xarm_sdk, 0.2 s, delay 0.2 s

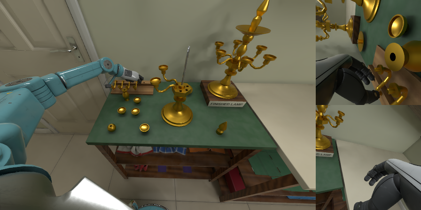R 455 -332 294, 5 12 -99, 91 -41 0, 52, tips 15 13 124, 24 80 125, 6 80 125. L 669 423 65, 59 24 -77, -38 92 0, 24, tips 16 -27 125, 24 -66 126, 7 -67 126. Base. Camera 172 34 489, 63 30 -72, 43 -90 0
right.set_servo_cartesian([455.0, -331.7, 294.4, -179.9, -7.6, 65.8])
right.set_gripper_position(464)
right.move_thumb(15.3, 12.9, 124.4)
right.move_index(24.1, 80.5, 125.3)
right.move_middle(5.9, 80.0, 125.2)
left.set_servo_cartesian([669.5, 422.8, 65.0, -179.7, 39.9, -157.3])
left.set_gripper_position(211)
left.move_thumb(15.5, -27.4, 124.7)
left.move_index(23.9, -66.0, 125.6)
left.move_middle(6.8, -66.5, 125.5)
base.move(0.0, 0.0, 0.0)

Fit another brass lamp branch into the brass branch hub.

right.set_servo_cartesian([454.5, -331.8, 294.6, -179.9, -7.6, 65.8])
right.set_gripper_position(463)
right.move_thumb(15.4, 12.8, 124.4)
right.move_index(24.1, 80.6, 125.3)
right.move_middle(5.9, 79.6, 125.1)
left.set_servo_cartesian([683.6, 428.9, 46.0, -179.8, 40.0, -157.2])
left.set_gripper_position(163)
left.move_thumb(15.6, -29.9, 124.7)
left.move_index(24.0, -63.5, 125.7)
left.move_middle(6.8, -63.1, 125.6)
